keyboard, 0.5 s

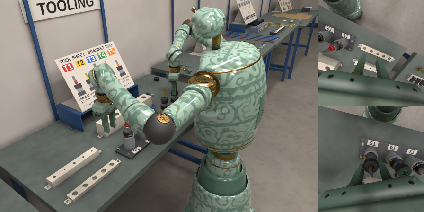R 64 633 1321, 0 100 0, -19 0 -98, 40. L -208 537 824, 0 100 0, -42 0 -91, 30. Base. Camera 1602, -2 48 88, 100 4 0

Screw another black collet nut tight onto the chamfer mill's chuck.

R> a1 s1 e57 x10
